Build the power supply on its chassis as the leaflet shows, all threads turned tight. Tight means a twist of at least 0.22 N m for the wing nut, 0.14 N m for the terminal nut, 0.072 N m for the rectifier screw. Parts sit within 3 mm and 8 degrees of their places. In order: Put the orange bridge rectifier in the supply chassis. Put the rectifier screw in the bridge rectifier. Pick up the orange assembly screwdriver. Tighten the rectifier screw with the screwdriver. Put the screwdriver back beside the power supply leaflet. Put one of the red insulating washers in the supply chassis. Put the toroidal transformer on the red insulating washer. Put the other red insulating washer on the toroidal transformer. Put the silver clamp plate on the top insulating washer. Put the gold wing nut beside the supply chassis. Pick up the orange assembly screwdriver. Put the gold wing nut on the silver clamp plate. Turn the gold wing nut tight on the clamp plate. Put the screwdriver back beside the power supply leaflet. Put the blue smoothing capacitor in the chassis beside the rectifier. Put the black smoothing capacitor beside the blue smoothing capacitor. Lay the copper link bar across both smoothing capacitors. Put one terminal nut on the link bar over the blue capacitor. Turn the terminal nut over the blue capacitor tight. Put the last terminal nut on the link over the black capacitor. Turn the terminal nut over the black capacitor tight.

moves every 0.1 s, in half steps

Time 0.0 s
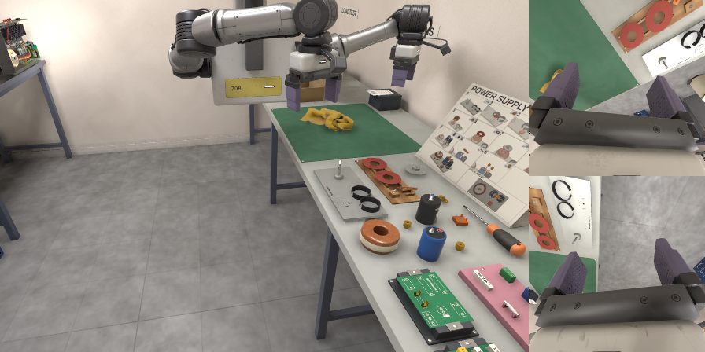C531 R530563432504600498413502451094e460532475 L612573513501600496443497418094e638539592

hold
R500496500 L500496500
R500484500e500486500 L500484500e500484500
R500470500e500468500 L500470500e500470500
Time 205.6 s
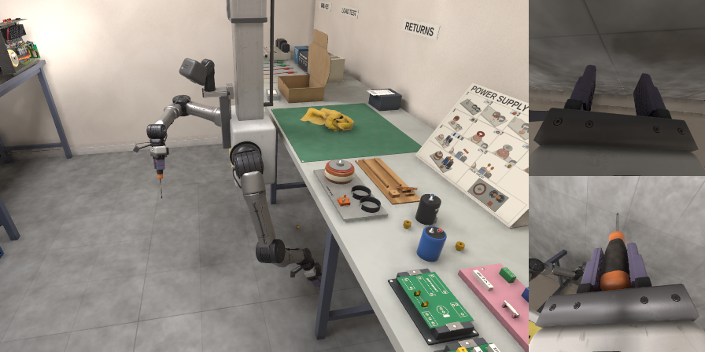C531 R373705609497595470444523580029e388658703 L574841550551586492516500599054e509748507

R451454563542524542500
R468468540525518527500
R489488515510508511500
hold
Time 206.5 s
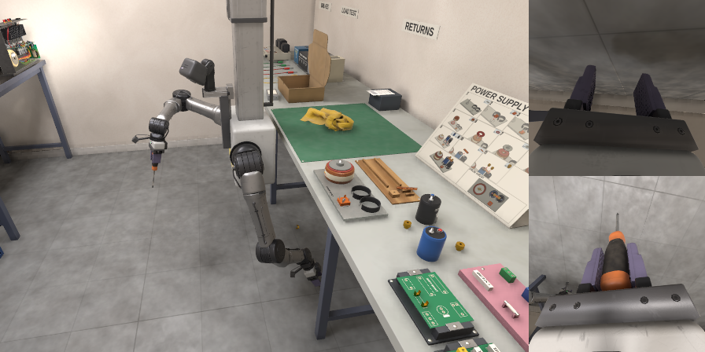C531 R367699616479597486450501587029e389650703 L574841550551586492516500599054e509748507

B500484500
B500475500
B500466500
B500458500
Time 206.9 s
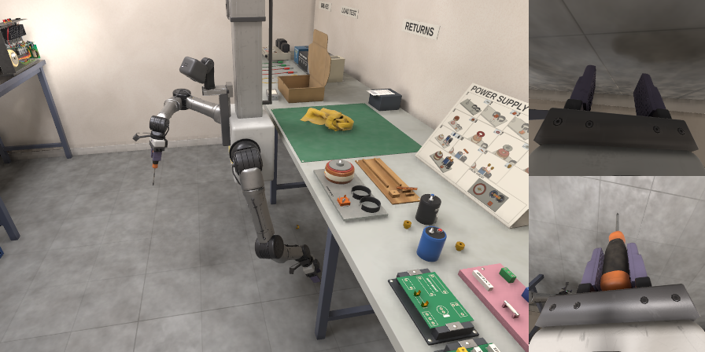C531 R366700624479597486450502587029e387650712 L572841558551586492516500599054e508748516

B499450500
B499444499
B500439499
B500435500
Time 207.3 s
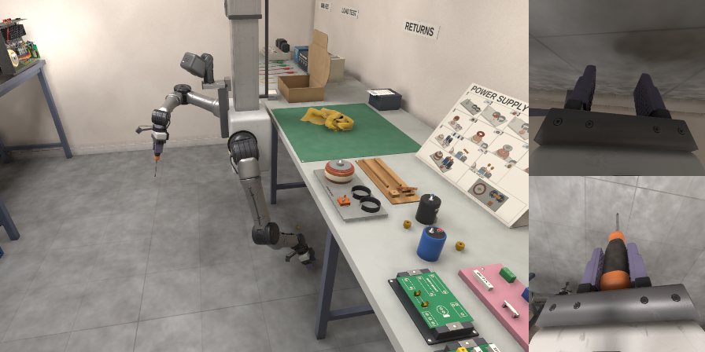C531 R362700647479597486450502587029e384650734 L569841580551586492516500599054e504748538

B500430500
B500427500
B500426499
B499426499
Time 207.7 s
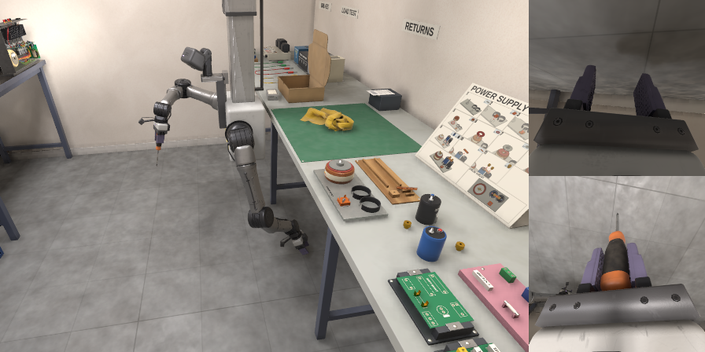C531 R356699676479597486450501587029e378650763 L563841610551586492516500599054e498748567

B500426499
B500428500
B500431500
B500434500
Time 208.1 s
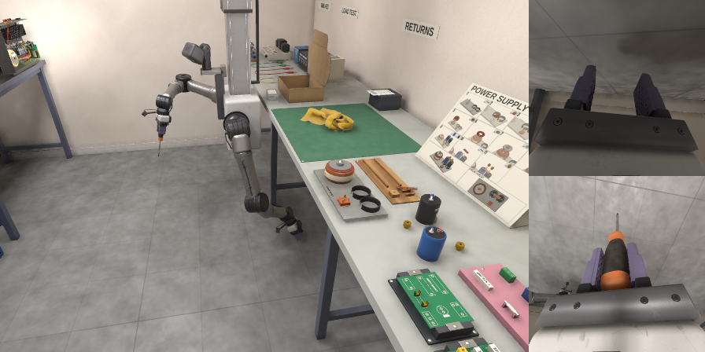C531 R351699706479597486450501587029e373650793 L557841639551586492516500599054e493748597

B500439499
B500445500
B500451500
B500458500
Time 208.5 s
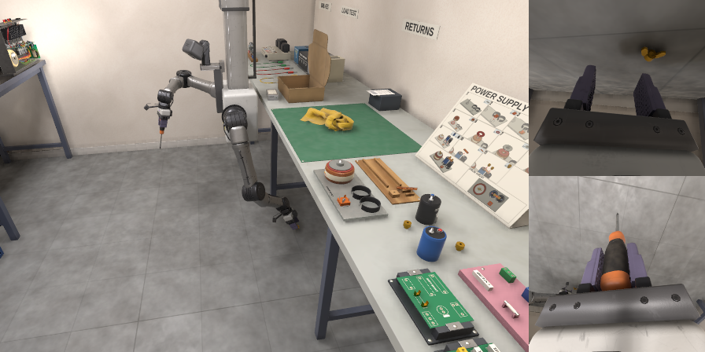C531 R347699729479597486451501587029e369650816 L553841663551586492516500599054e489748620

B500467499
B500475500
B500483500
hold
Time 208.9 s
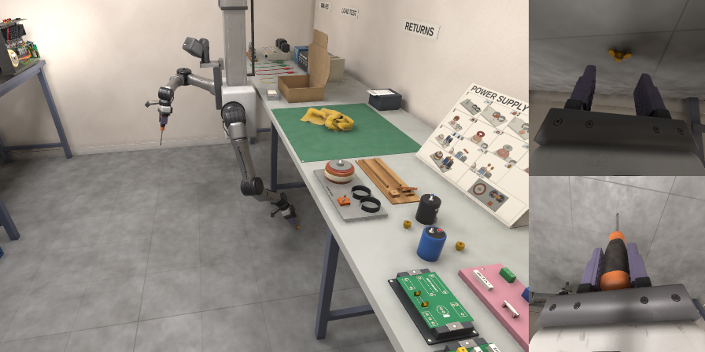C531 R345699741479597487451501587029e367650827 L551841674551586492516500599054e487748631

hold
hold
hold
hold
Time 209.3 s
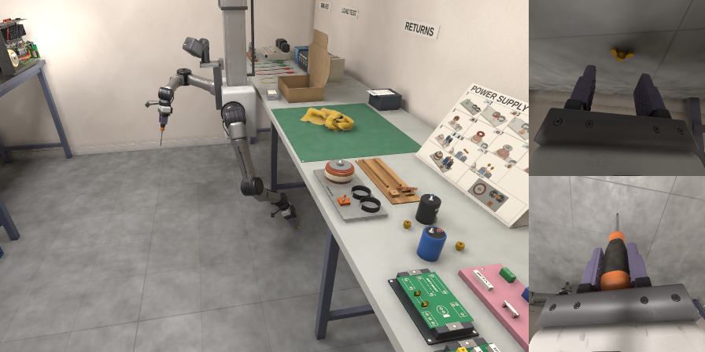C531 R345700740479597486451502587029e367650827 L551841672551586492516500599054e487748631

hold
hold
hold
hold
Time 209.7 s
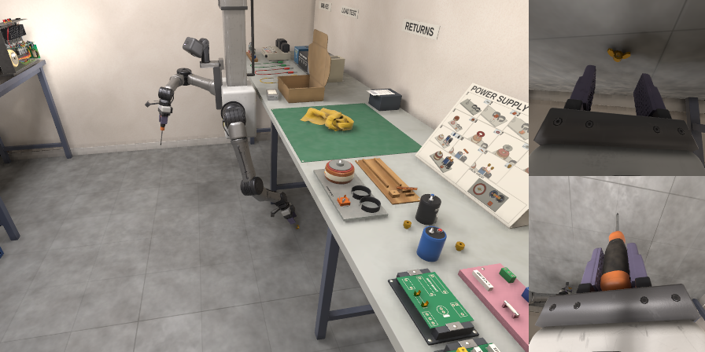C531 R345699741479597486451501587029e367650827 L551841674551586492516500599054e486748631

hold
hold
L510516502
L521532503
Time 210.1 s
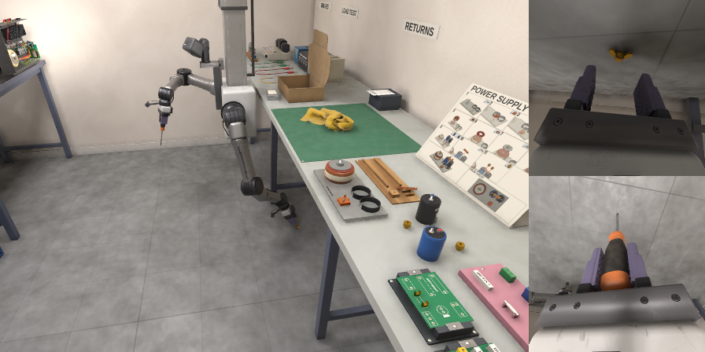C531 R345699740479597486451501587029e367650827 L552842673551586492516500599054e487748632

L530542503500502500500e534504549
L533544500e543500554
L528538498e538498551
L520530496
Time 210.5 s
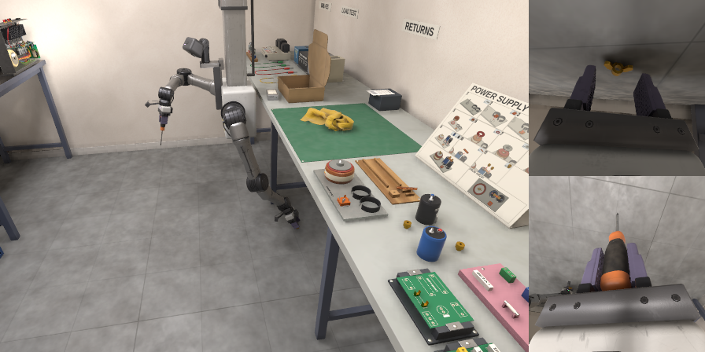C531 R345699740479597486451501587029e367650827 L558851673551586491517500599054e495748643

L510522498
L505518498
hold
L503502499
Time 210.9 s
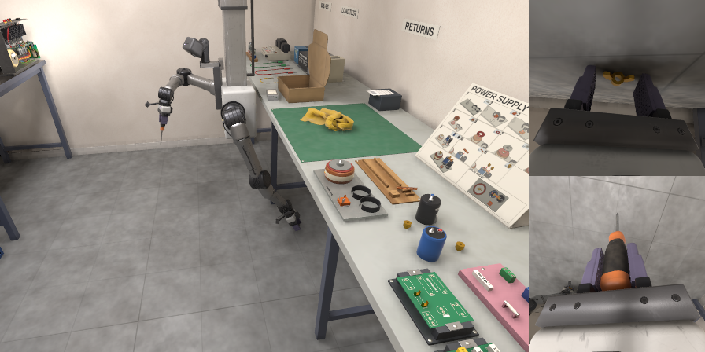C531 R345699740479597486451501587029e367650827 L560854673551586492517500599054e497748649

hold
L499500497500500500480
hold
hold
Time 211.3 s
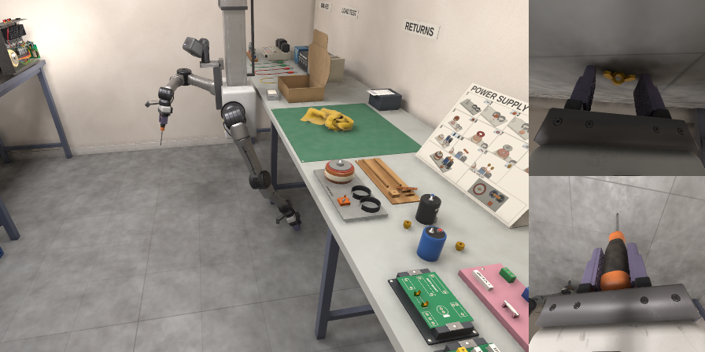C531 R345699740479597486451501587029e367650827 L560854673551586492517500599054e497748649

hold
hold
hold
L501500498500500500492
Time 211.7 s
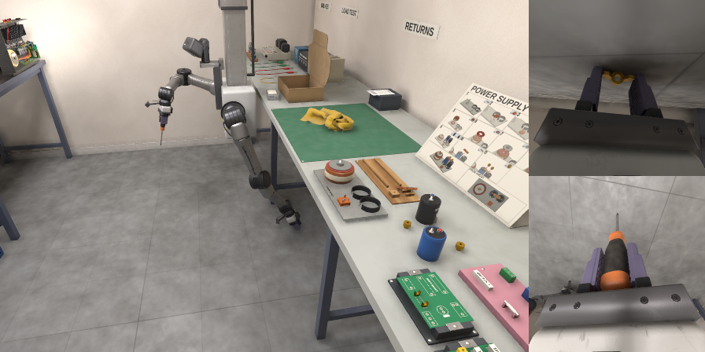C531 R345699740479597486451501587029e367650827 L560854673551586492517500599039e497748649

hold
L500500500
hold
hold
L495492502
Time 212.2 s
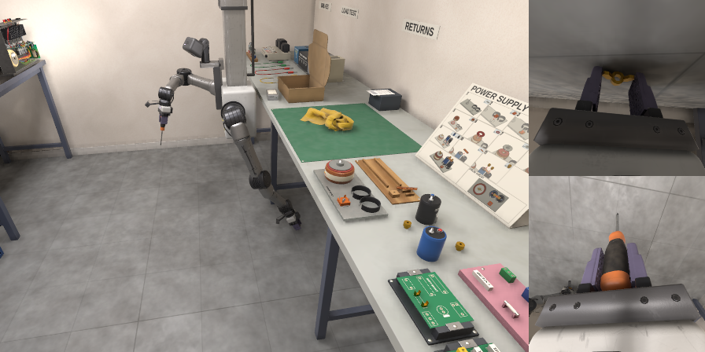C531 R345699740479597486451501587029e367650827 L560854673551586492517500599039e497748649

L489480504
L490456513500496496500
L484434524503490493500
L452436532509484500500
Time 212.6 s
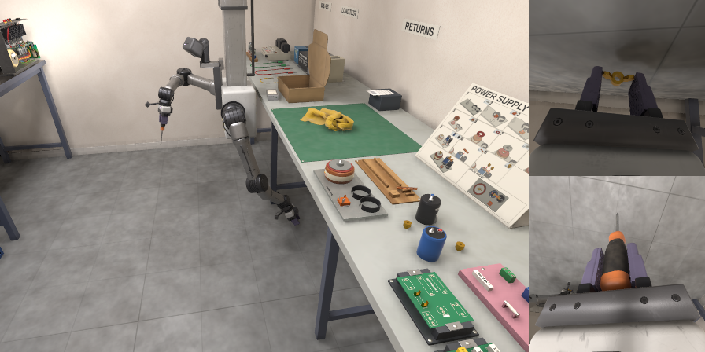C531 R345699740479597486451501587029e367650827 L557844676553585495513498599039e493748638

L415452535514480507500
L386478535517478515500
L374498533520478518500
L365506534523478522500
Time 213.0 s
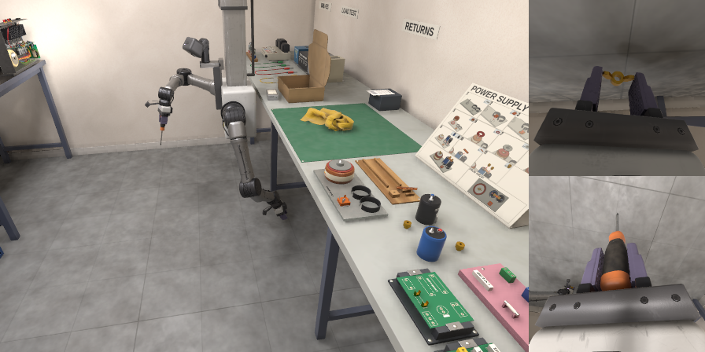C531 R345699740479597486451501587029e367650827 L534840683543589513499486599039e485745624

L359502533524478524500
L355494531526478525500
L352486528527480524500
L349476529527480524500
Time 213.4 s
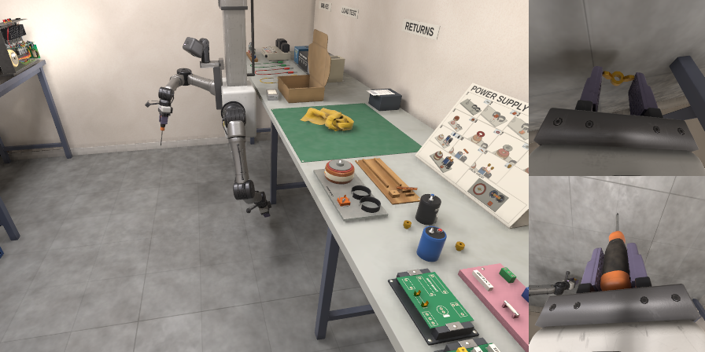C531 R345700740479597486451501587029e367650827 L504838690525590535488467594039e476743616

L348466528528482524500
L346452527529484527500
L345442524531486528500
L352432523532488526500
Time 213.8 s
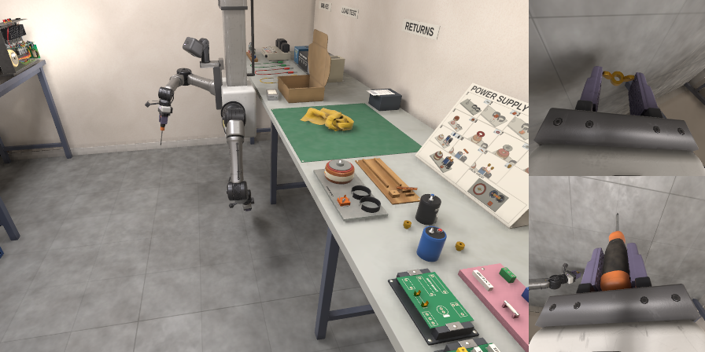C531 R345699740479597486451501587029e367650827 L473828695504584555486446583039e469739607

L356426521532490526500
L357418517531494528500
L358414515530498530500
L362414512527500532500
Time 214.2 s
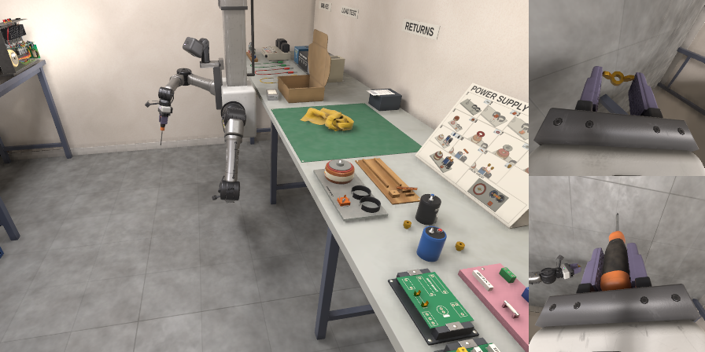C531 R345699740479597486451501587029e367650827 L443810699487569571497428569039e460733600

L367416510526502534500
L366412508524508538500
L361404505524512542500
L367400501520514542500
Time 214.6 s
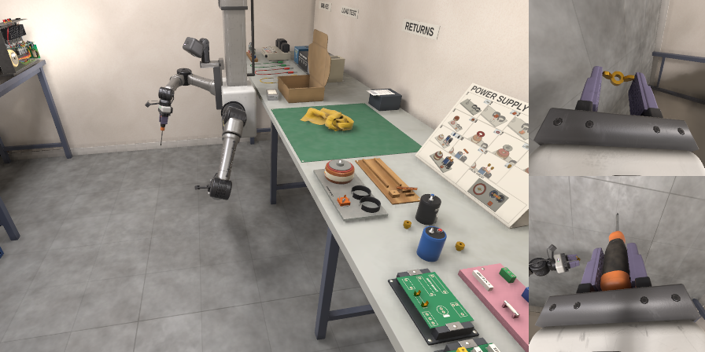C531 R345700740479597486451501587029e367650827 L415792701475550583522420555039e449727595

L379400498518516542500
L391396493514520542500
L396390491510522544500
L405390486504524544500
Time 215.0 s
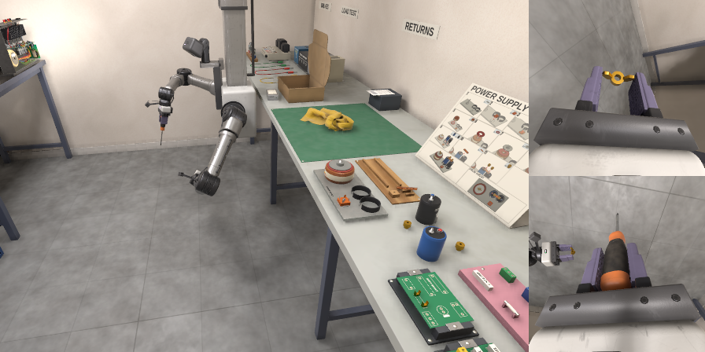C531 R345699740479597486451501587029e367650827 L393770699474535590553427543039e434717591

L411390482499524544500
L417388479492526545500
L422386474487526547500
L426386470482524547500
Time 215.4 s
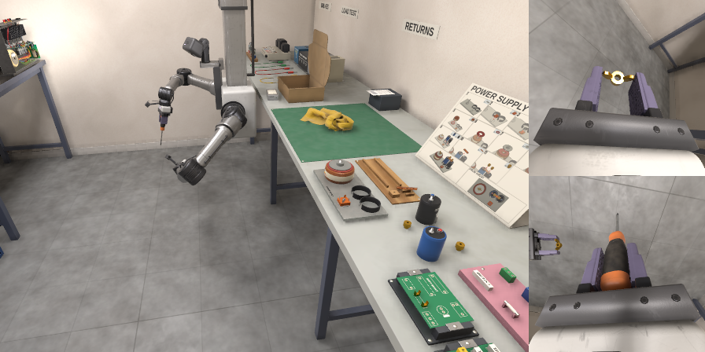C531 R345699740479597486451501587029e367650827 L376747695480533592580451535039e419698587

L430392465476522546500e443364484
L436400461473518543500e451356490
L442406459472512540500
L444410458469506538500
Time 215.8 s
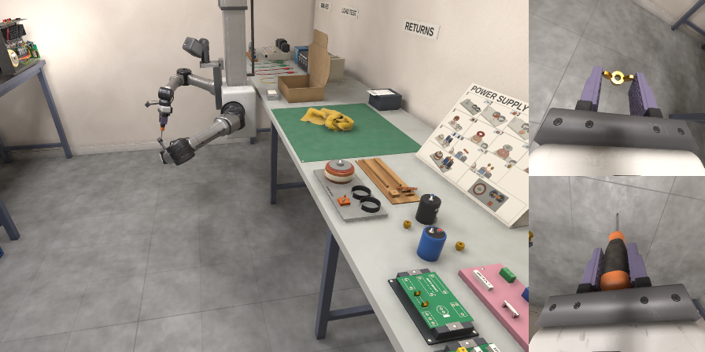C531 R345699740479597486451501587029e367650827 L363726687479544587594484531039e409670584

L449414458470502537500
L467444471481500522500
L487478490492500507500
L500498500
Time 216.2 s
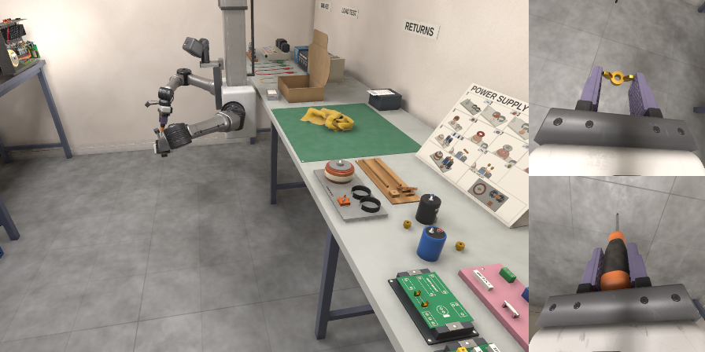C531 R345699740479597486451502587029e367650827 L358717682473551581595501531039e408652585

L501500503500500500500
hold
R500494500 L498496499
R498488499e500488500 L498488499e500490500
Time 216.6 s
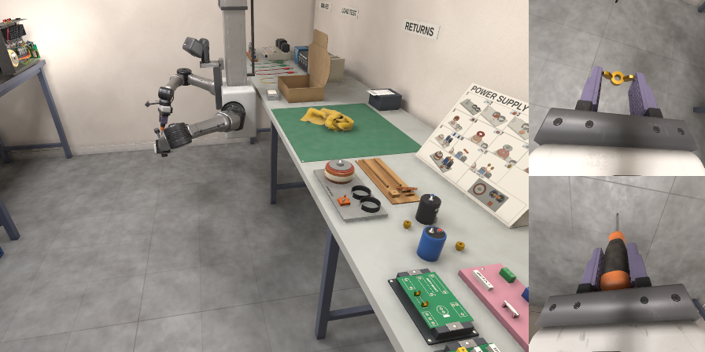C531 R345699740479597486451502587029e367650827 L358716682473551581595501531039e408651585

R500478500e500478500 L500478500e500480500
R500470500e500468500 L500470500e500472500
R500464500e500464500 L500464500e500464500
R500456500e500458500 L500456500e500456500
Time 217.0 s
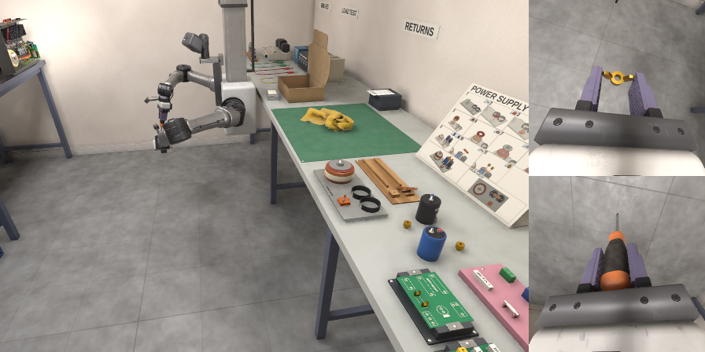C531 R345692740479597486451501587029e367645827 L358710682473551581595501532039e408646585

R500448500e500452500 L500448500e500450500
R500444500e500448500 L500444500e502446501
R498446499e500452500 L500448500e502450501
R498456499e500458500 L500456500e500458500
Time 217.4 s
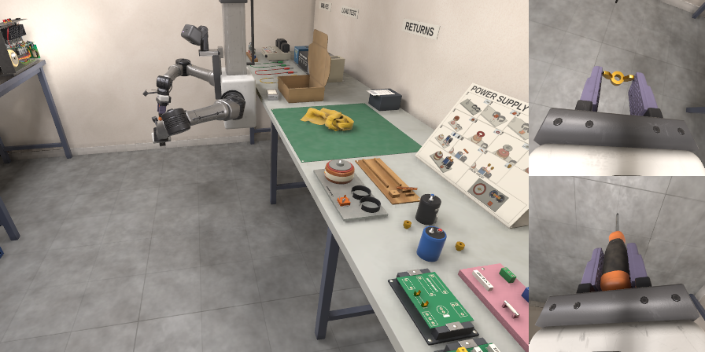C531 R345681740479597486451502587029e367635827 L358699682473551581595501532039e409635585

R500460500e500458500 L500460500e500460500
R502462501e500460500 L500462500e500462500
R500460500e500460500 L500462500e500462500
R500458500e500460500 L500458500e500460500
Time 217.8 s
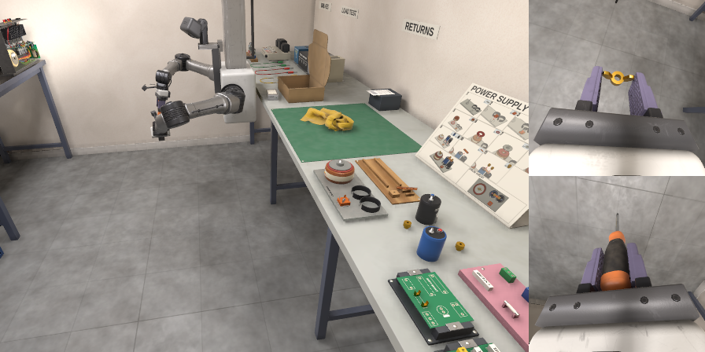C531 R345673740479597486451501587029e367626827 L358691682473551581595501531039e409627585

R500456500e500458500 L500458500e500458500
R500458500e500458500 L500460500e500458500
R500460500e500460500 L500460500e500460500
R500460500e500460500 L500460500e500460500
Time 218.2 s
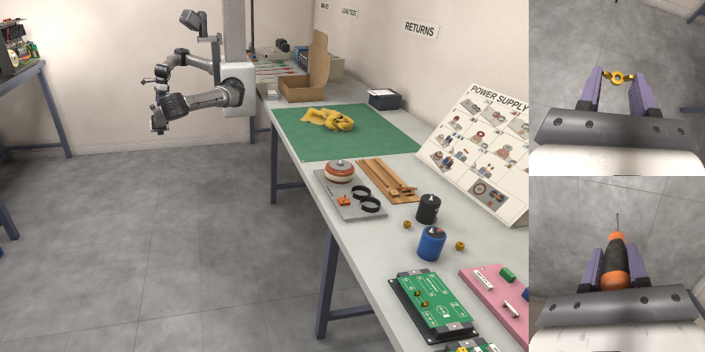C531 R345665740479597486451501587029e367618827 L358682682473551581595501531039e409618585

R500460500e500458500 L500458500e500460500
R500460500e500458500 L500460500e500460500
R500458500e500458500 L500460500e500460500
R500456500e500458500 L500456500e500456500
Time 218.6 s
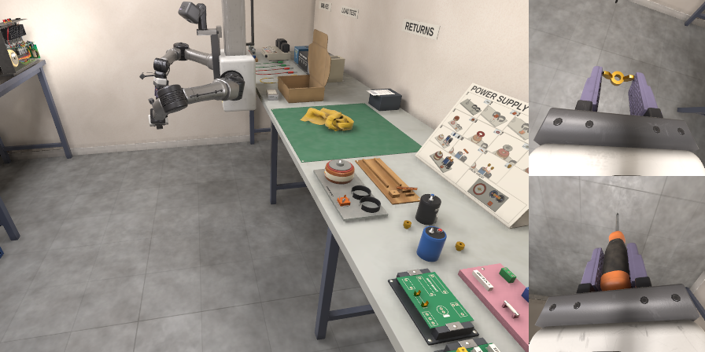C531 R345656740479597486451501587029e367609827 L358674682473551581595501531039e409610585

R500456500e500458500 L500456500e500456500
R498456499e500456500 L498456499e500456500
R500458500e500458500 L500460500e500460500
R500456500e500458500 L499458502e500458500
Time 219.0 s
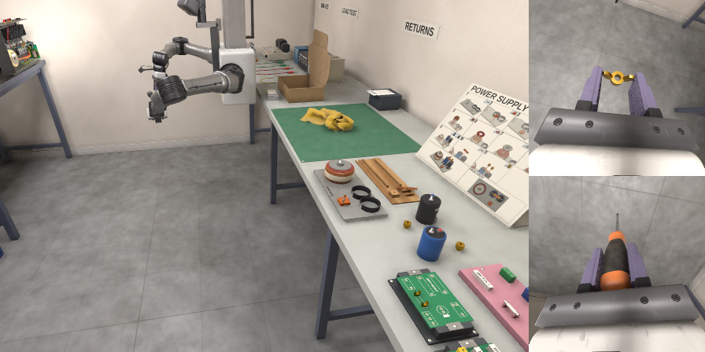C531 R345647740479597486451501587029e367600827 L358665682473551581595501531039e409601585

R500460500e500460500 L499460502e500460500
R499462502e500462500 L500462500e500462500
R500460500e500460500 L500460500e500460500
R500458500e500460500 L500460500e500460500
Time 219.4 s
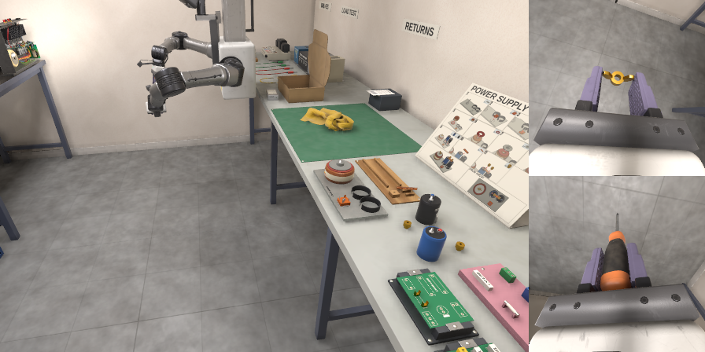C531 R345639740479597486451501587029e367592827 L358657682473551581595501531039e409593585

R500462500e500460500 L500460500e500462500
R500460500e500460500 L500460500e500460500
R500460500e500458500 L500460500e500460500
R500458500e500458500 L500458500e500458500
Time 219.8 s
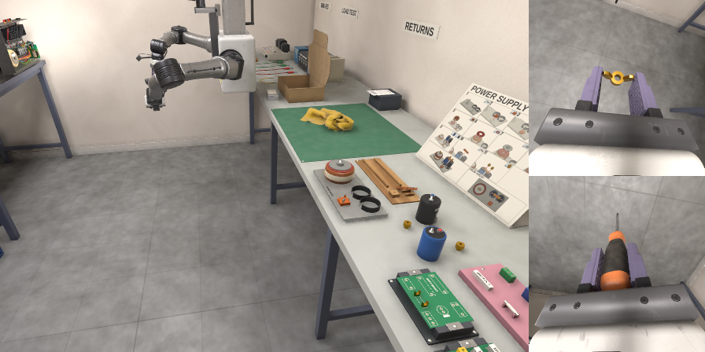C531 R345631740479597486451501587029e367584827 L358648682473551581595501531039e409584585

R500460500e500460500 L500460500e500460500
R500466500e500464500 L500468500e497468501
R500476500e500470500 L500478500e498476499
R500486500e500480500 L500486500e498484499
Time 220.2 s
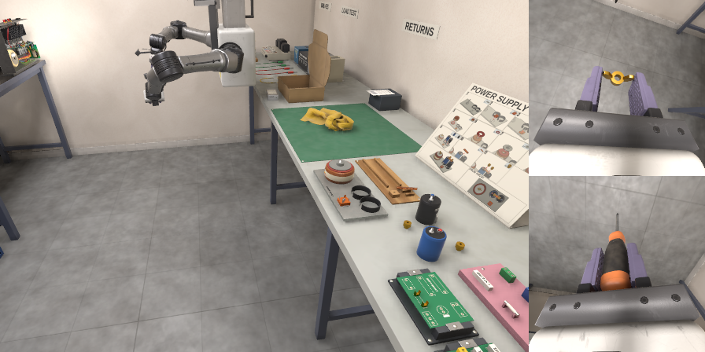C531 R345625740479597486451501587029e367576827 L358642682473551581595501531039e408577585

R500494500
hold
hold
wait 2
L500496500
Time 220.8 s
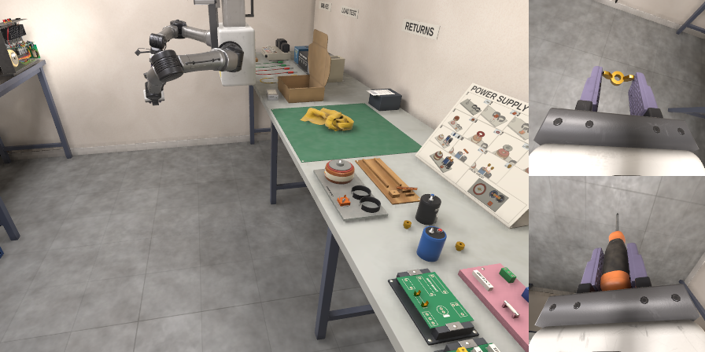C531 R345625740479597486451501587029e367575827 L358642682473551581595501531039e408577585

R500492500e500494500 L500492500e501494498
R500482500e500482500 L500482500e500484500
R500470500e500470500 L498470499e500472500
R500460500e500460500 L498460499e500460500
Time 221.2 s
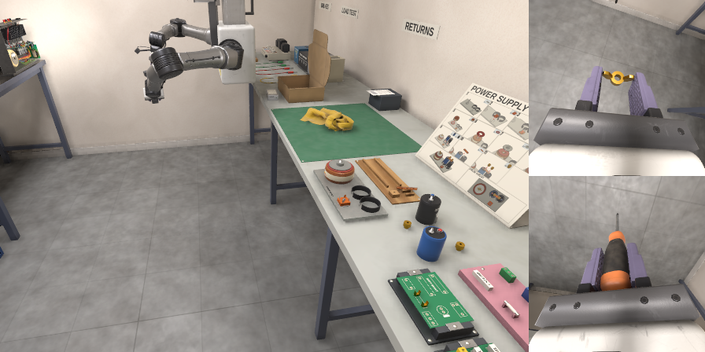C531 R345621740479597486451501587029e367572827 L358639682473551581595501531039e408573585

R500448500e500452500 L500450500e500450500
R500442500e500446500 L500442500e502444501
R500440500e502446501 L500442500e502442501
R498450499e500454500 L500450500e502452501
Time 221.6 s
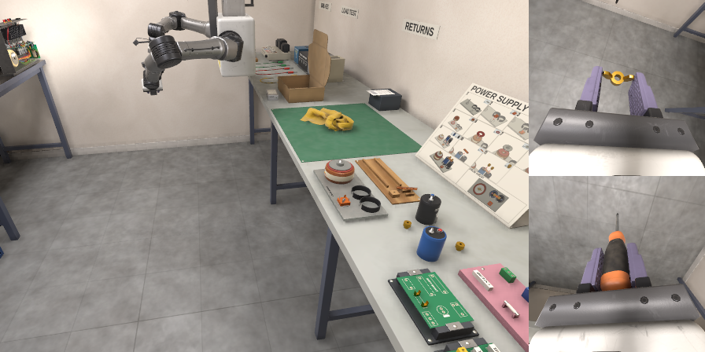C531 R345610740479597486451502587029e367562827 L358627682473551581595501532039e409562585

R498460499e500462500 L500460500e500460500
R500462500e500462500 L500462500e500464500
R500462500e500462500 L500464500e500464500
R500462500e500462500 L500462500e500462500
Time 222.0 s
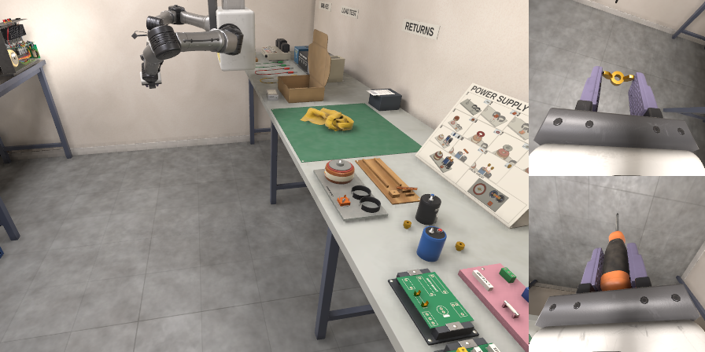C531 R345602740479597486451501587029e367554827 L358619682473551581595501531039e409554585

R500462500e500462500 L500462500e500462500
R500462500e500462500 L500462500e500462500
R500462500e500462500 L500462500e500462500
R500462500e500462500 L500462500e500462500
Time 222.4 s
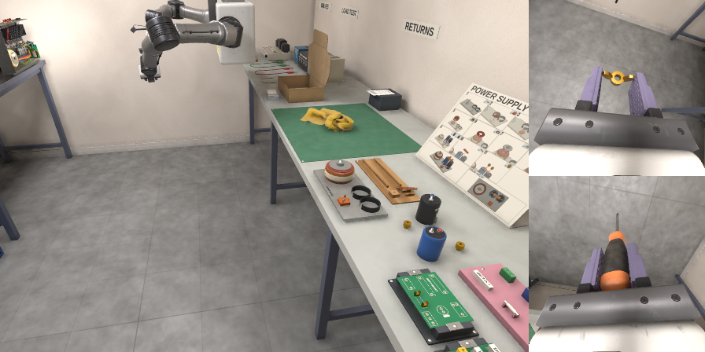C531 R345594740479597486451501587029e367546827 L358611682473551581595501531039e409546585

R500464500e500462500 L500464500e500464500
R500462500e500462500 L500462500e500464500
R500460500e500462500 L500462500e500462500
R500458500e500460500 L500460500e500460500
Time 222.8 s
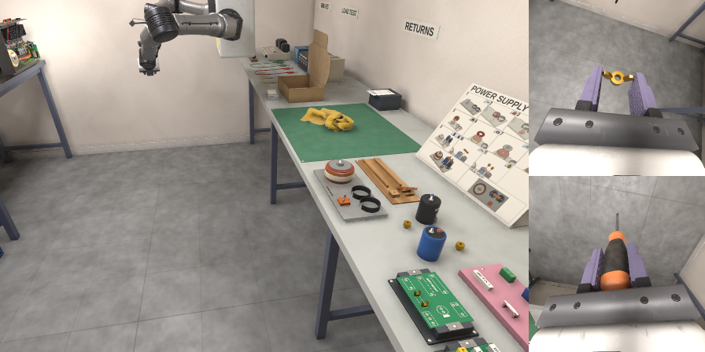C531 R345586740479597486451501587029e367538827 L358604682473551581595501531039e409539585

R499458502e500460500 L500458500e500460500
R499458502e500456500 L500456500e500458500
R500462500e500456500 L500462500e498460499
R500470500e500464500 L500472500e497470501
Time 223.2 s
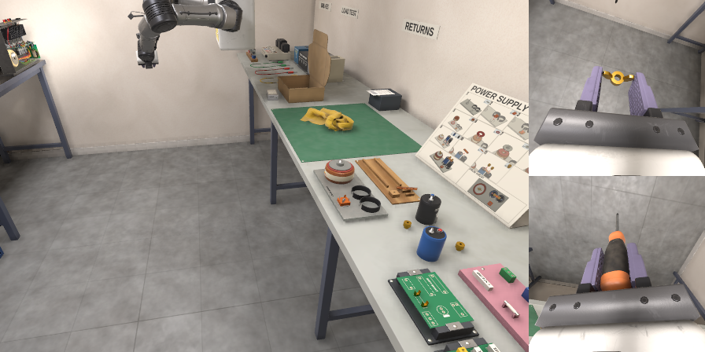C531 R345578740479597486451501587029e367529827 L358595682473551581595501531039e409530585

R500482500e500478500 L500482500e497482501
hold
hold
hold
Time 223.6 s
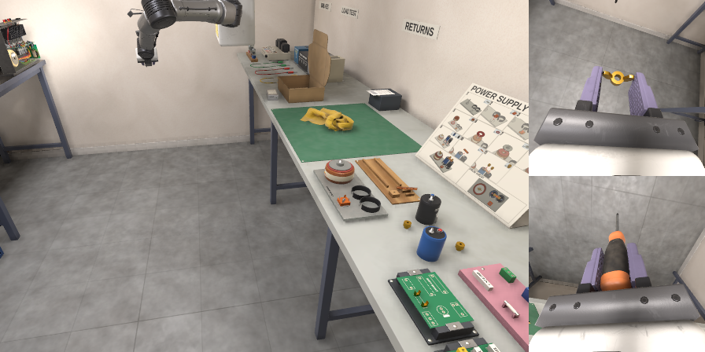C531 R345576740479597486451501587029e367527827 L358593682473551581595501531039e408528585

hold
hold
B500501502
B500507508
B500516518
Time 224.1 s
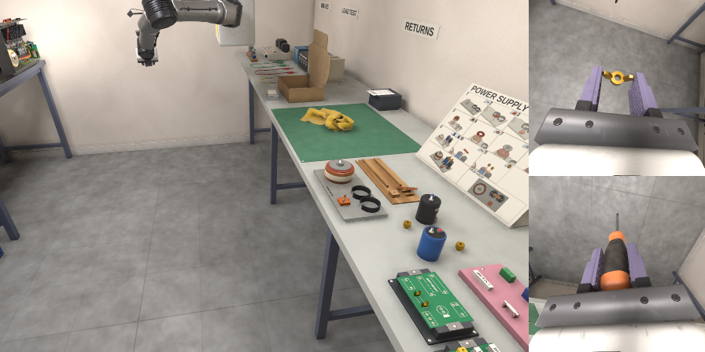C531 R345576739479597486450501587029e367527826 L358593681472551581595501532039e410528584

B500526529
B501535540
B502544549
B504552558
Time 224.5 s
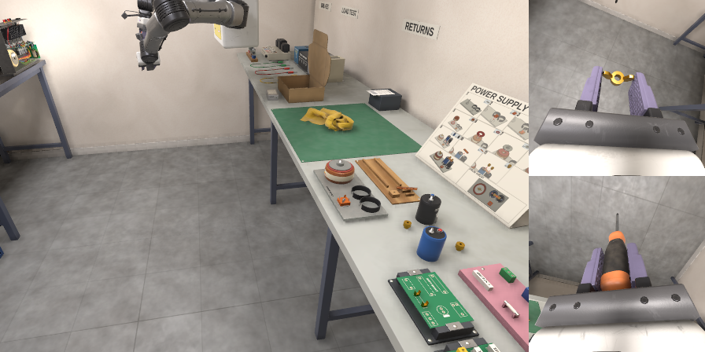C531 R346576713481597484441501581029e358527802 L365593656464551578591501542039e426528565

B506558565
B510563570
L500500500 B514568575
B518570578
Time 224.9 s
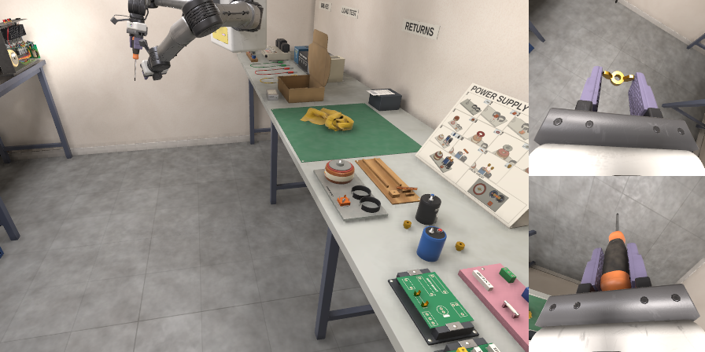C531 R351576664484597481426501568029e346527753 L381593612449551569581501559039e459528535

B522569579
B526567578
B529563576
B530558571
